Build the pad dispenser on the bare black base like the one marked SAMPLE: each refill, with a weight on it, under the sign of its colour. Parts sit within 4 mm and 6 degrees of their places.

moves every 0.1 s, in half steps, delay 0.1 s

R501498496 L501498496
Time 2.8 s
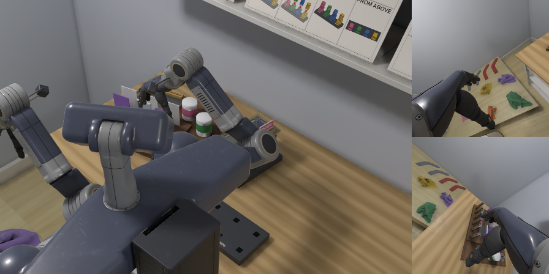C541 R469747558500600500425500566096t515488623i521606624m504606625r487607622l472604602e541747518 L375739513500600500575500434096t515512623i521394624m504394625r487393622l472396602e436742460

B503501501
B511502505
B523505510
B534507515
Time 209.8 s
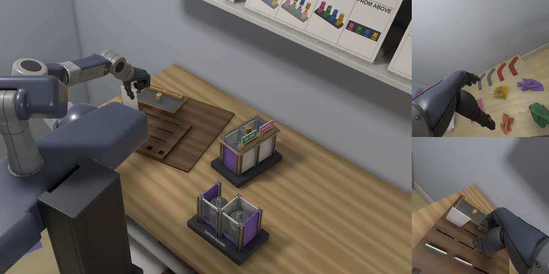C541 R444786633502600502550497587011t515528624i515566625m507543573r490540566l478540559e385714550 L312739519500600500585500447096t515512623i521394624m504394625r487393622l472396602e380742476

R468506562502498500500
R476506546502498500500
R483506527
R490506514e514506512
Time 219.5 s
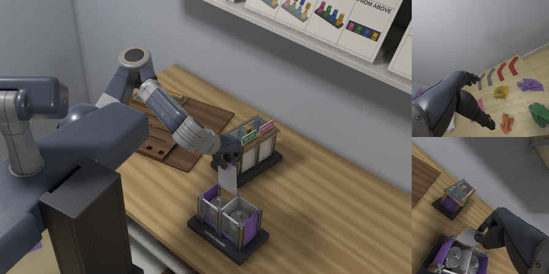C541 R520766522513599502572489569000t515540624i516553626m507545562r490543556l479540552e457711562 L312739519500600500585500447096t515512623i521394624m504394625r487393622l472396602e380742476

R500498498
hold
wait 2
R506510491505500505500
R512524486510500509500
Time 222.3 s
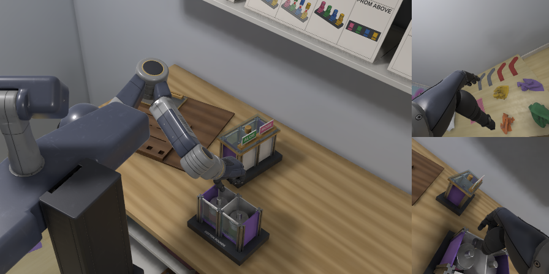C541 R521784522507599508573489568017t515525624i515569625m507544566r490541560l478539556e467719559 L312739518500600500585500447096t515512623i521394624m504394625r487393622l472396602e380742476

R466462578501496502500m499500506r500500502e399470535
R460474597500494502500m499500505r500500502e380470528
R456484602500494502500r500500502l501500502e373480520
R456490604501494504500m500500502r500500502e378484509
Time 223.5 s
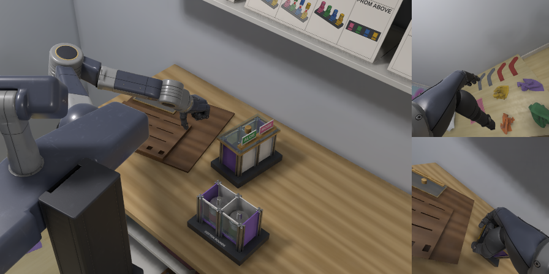C541 R493779588498600508562495578024t515520624i515574625m506544574r490540566l479539559e408710562 L312739519500600500585500447096t515512623i521394624m504394625r487393622l472396602e380742476

R460514603501492502500e477514494
R460516605499492504500e490512498
R460516605499492504500e498516501
R460512605501492502500e503520505
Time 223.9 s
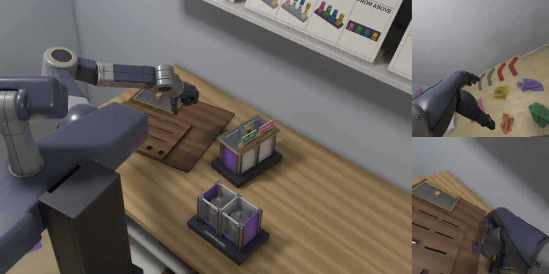C541 R484783611495600507557497582024t515520624i515574625m506544574r490540566l479539559e404712561 L312739519500600500585500447096t515512623i521394624m504394625r487393622l472396602e380742476

R460512605501492502500e512526509
R460510603501494504500e520528511
R458506605501494504500e526532513
R460502605501494502500e535532515
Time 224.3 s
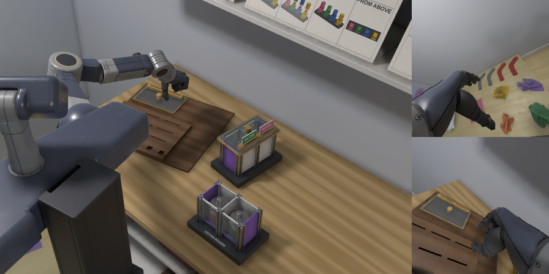C541 R475786635492599507553499585024t515520624i515574625m506544574r490540566l479539559e406717563 L312739519500600500585500447096t515512623i521394624m504394625r487393622l472396602e380742476

R458502603501494502500
R462500594501494502500
R467500583
R474498562502498500500
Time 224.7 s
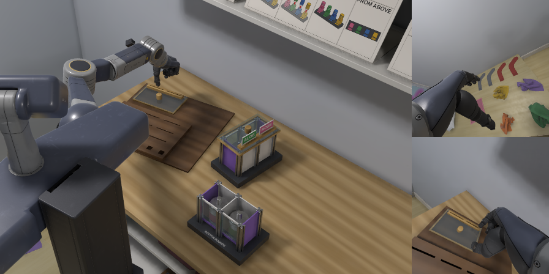C541 R467787655490599506549500587024t515520624i515574625m506544574r490540566l479539559e415724566 L312739519500600500585500447096t515512623i521394624m504394625r487393622l472396602e380742476

R481500543502498500500
R489502526
R495506513
R497504505500500502500
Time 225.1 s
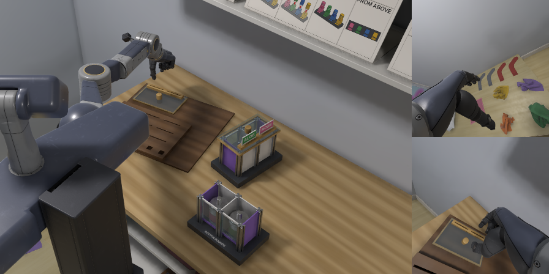C541 R462788666490599506548500588024t515520624i515574625m506544574r490540566l479539559e426729567 L312739519500600500585500447096t515512623i521394624m504394625r487393622l472396602e380742476

hold
hold
hold
hold
hold
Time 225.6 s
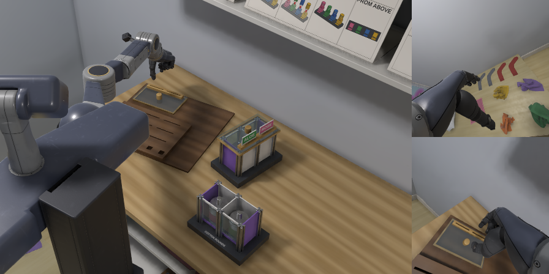C541 R461788667489599505548501588024t515520624i515574625m506544574r490540566l479539559e428729567 L312739519500600500585500447096t515512623i521394624m504394625r487393622l472396602e380742476

R500494492
hold
hold
hold
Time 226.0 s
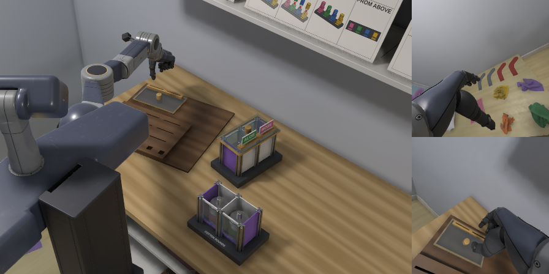C541 R461788667489599506548500588024t515520624i515574625m506544574r490540566l479539559e427729567 L312739519500600500585500447096t515512623i521394624m504394625r487393622l472396602e380742476

R501498496
R501506496e504508501 L501508496e498508500
R501522496e502524500 L501524496e498524500
R499538496e502540500 L500540498e498540500
R499548496e504550499 L500548498e500546500
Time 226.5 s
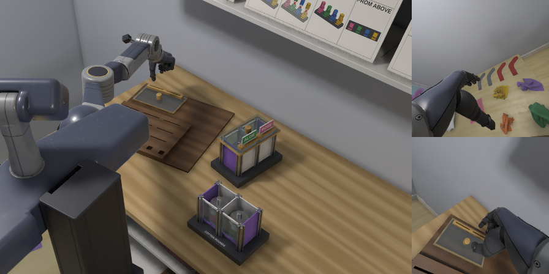C541 R462791667489599506548500588024t515520624i515574625m506544574r490540566l479539559e427731567 L312741518500600500585500447096t515512623i521394624m504394625r487393622l472396602e380744476

R501552496e506554499 L501554496e500552498
R501548496e506552499 L501550496e500548498
R501540496e504546501 L501540496e498542500
R501534496e502542500 L501534496e498538501
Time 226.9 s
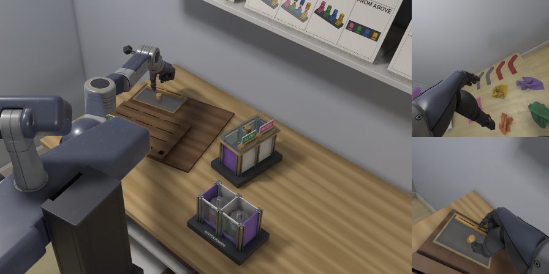C541 R461802667489599506548500588024t515520624i515574625m506544574r490540566l479539559e428742567 L312753519500600500585500447096t515512623i521394624m504394625r487393622l472396602e380755476

R501526494e500536500 L501528496e497530503
R499510496
hold
hold
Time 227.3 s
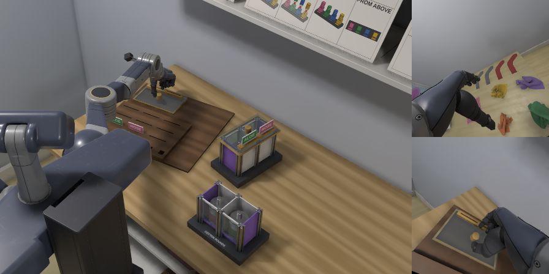C541 R461808667489599505548501588024t515520624i515574625m506544574r490540566l479539559e427749567 L312759519500600500585500447096t515512623i521394624m504394625r487393622l472396602e380762477

hold
hold
R501510494t500503500i500497500
R504520493502498499500t500505500i500495500
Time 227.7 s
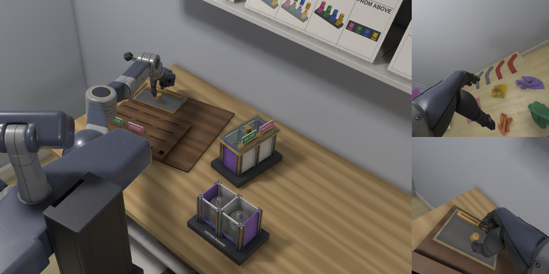C541 R461808667489599505548500588024t515520624i515574625m506544574r490540566l479539559e428748567 L312759518500600500585500447096t515512623i521394624m504394625r487393622l472396602e380761476

R501522494
R501520496500500500500t500504500i500495500
R501514496t500503500i500495500
R501506494t500503500
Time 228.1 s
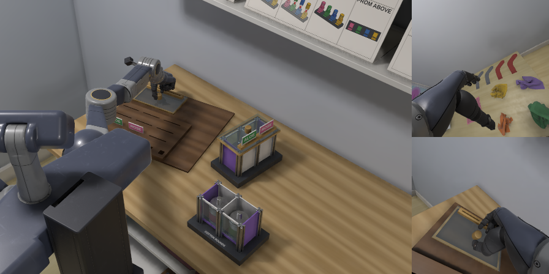C541 R462813667490599506547500588017t515525624i516569625m506544574r490540566l479539559e428751567 L312759518500600500585500447096t515512623i521394624m504394625r487393622l472396602e380761476

Rt500503500i500495500
Rt500504500i500495500
Rt500504500i500495500
R501498496t500504500i500499500
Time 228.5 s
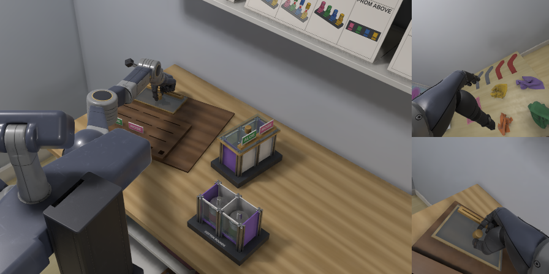C541 R462814666489599506547500588012t515527624i516564626m506544574r490540566l479539559e428752567 L312759518500600500585500447096t515512623i521394624m504394625r487393622l472396602e380762476

Rt500502500i500496499
Rt500507498i501491497m500500498r500500499l500500499
Rt501512496i502485495m500500497r500500497l501500497
Rt501514496m500500497
Rt501514496i502486496m500500497r500500497
Rm500500497r500500497l501500498
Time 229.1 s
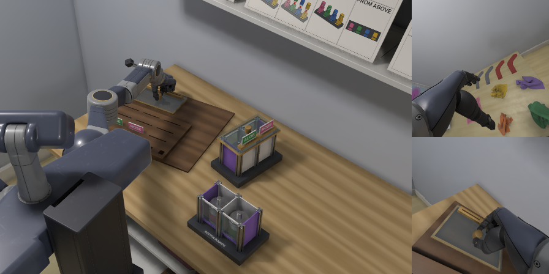C541 R462814666489599506547500588008t515530624i516561625m506544572r490540563l479539557e428752567 L312759519500600500585500447096t515512623i521394624m504394625r487393622l472396602e380762476

R501498496m500500497l500500498
Rm500500497r500500497l500500498
Rm500500497r500501497l500500498
hold
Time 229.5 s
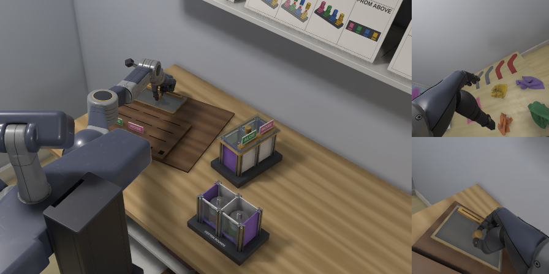C541 R462814666490599506547500588008t515530624i515561626m506544568r490540560l479539555e428752567 L312759518500600500585500447096t515512623i521394624m504394625r487393622l472396602e380762476

R502492492m500500497r500501498l500501498
R503478486
R508462469
R516452444502502500500m500501498r500501499l500501499
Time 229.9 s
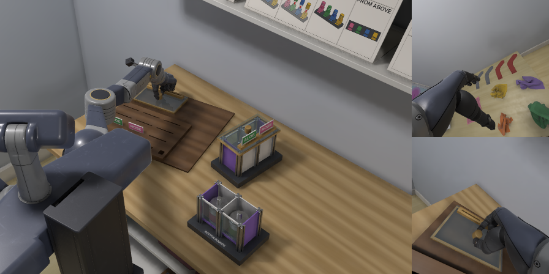C541 R463812665490599506548500588008t515530624i515561626m506544565r490541558l478540553e427751567 L312759519500600500585500447096t515512623i521394624m504394625r487393622l472396602e380762476

R526448420
R532446403500504500500e440440485
R537448392498504500500r500501499l500501499e449436481
R538448388498504500500e463442483
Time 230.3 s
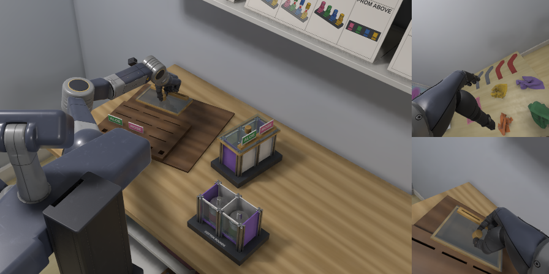C541 R468801648490599507550499587008t515530624i515561626m506545563r490542557l478541552e412740565 L312759518500600500585500447096t515512623i521394624m504394625r487393622l472396602e380761476

R540450386498504500500e472444481 L500500498
R540450386500506500500
R542454387500506500500e484474488
R542454387498506501500e489492493
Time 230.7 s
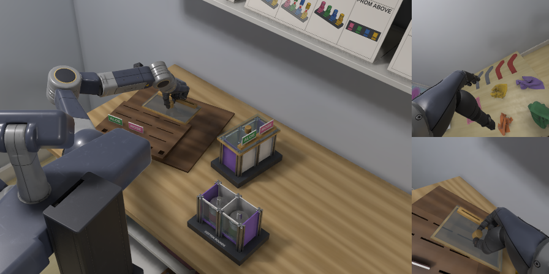C541 R477791624490599508553499585008t515530624i515561626m506545563r490542556l478542551e405727560 L312759519500600500585500447096t515512623i521394624m504394625r487393622l472396602e380762476

R544456387498506501500e498502500
R544458387500506500500e507504504
R545460383500506500500e514510510
R545464383498506500500e529518515
